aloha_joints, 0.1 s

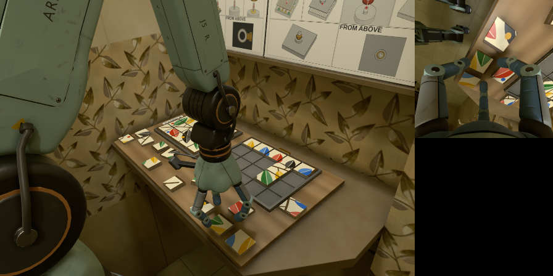R joints 9 19 142 5 11 3, 278 -46 853, -1 0 -100, 96 -29 -1, 57, tips 0 -36 146, 32 18 146, -32 18 147. Torso joints 276. Base. Camera -76 -288 1294, 70 50 -51, 54 -84 -9
[0.150, 0.340, 2.474, 0.094, 0.198, 0.059, 0.40, 0.000, -0.036, 0.146, 0.032, 0.018, 0.146, -0.032, 0.018, 0.147, 0.276, 0.000, 0.000, 0.000]

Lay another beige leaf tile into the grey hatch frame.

[0.148, 0.348, 2.452, 0.088, 0.211, 0.068, 0.40, 0.000, -0.036, 0.146, 0.032, 0.018, 0.146, -0.032, 0.018, 0.147, 0.276, -0.007, 0.000, 0.000]
